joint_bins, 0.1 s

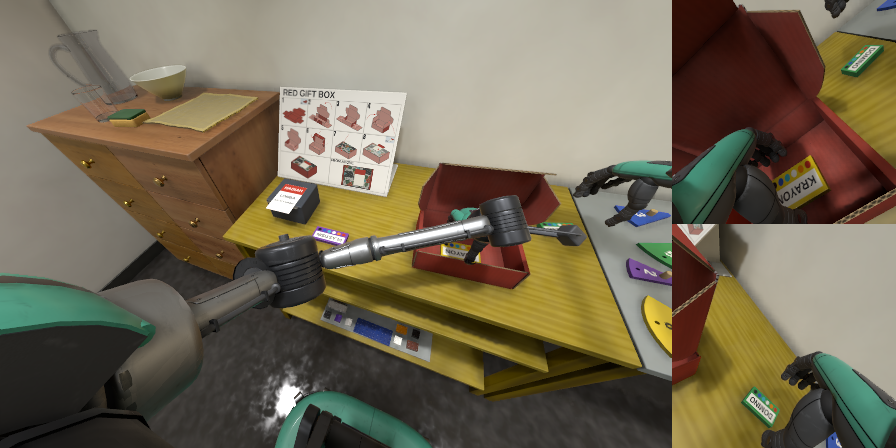R joints 65 37 -26 63 61 -69 -23, 696 -333 846, 4 4 -100, 91 42 5, 69, tips 15 6 125, 21 89 125, 4 90 125, -12 91 122, -28 92 108. L joints 63 -1 -65 76 11 -85 67, 574 -106 765, 2 -1 -100, -100 -6 -2, 71, tips 15 -3 125, 21 -89 126, 4 -89 126, -12 -89 122, -27 -90 109. Torso joints 180. Base. Camera 169 33 1222, 60 30 -74, 37 -92 -8

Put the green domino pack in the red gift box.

132 122 125 116 121 133 132 188 128 128 128 128 128 128 128 128 128 128 128 128 128 128 128 130 130 131 136 130 121 125 202 128 128 128 128 128 128 128 128 128 128 128 128 128 128 128 128 128 128 128
